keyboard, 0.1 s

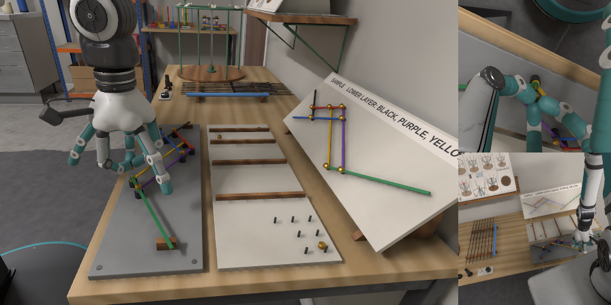R -171 275 416, 0 100 0, 38 0 93, 6, tips 0 -11 132, 102 -33 138, 7 9 133, -7 8 132, -101 -33 138. Camera 320, 2 49 87, 100 -4 0

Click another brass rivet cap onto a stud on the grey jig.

> f4 x3
